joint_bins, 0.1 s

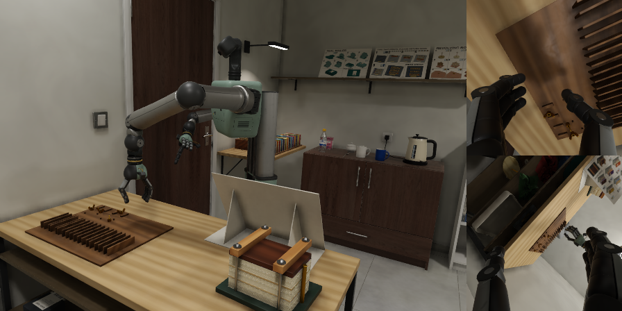R joints 113 128 -138 142 -48 13 3, 279 -222 201, 34 76 -56, -31 65 69, 126, tips 0 -76 145, 23 74 147, 0 74 147, -23 74 147. L joints 98 38 -120 91 -66 5 -24, 554 257 126, 0 2 -100, 98 21 0, 58, tips 0 38 145, 23 -38 147, 0 -38 146, -23 -38 147. Torso joints 815. Base. Camera 611 1604 592, -33 -92 -21, -94 33 4

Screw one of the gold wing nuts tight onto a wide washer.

128 128 128 128 128 128 128 255 128 128 128 128 128 128 128 128 128 128 128 128 123 116 132 118 128 129 136 100 128 128 128 128 129 128 128 129 128 128 129 128 128 128 128 128
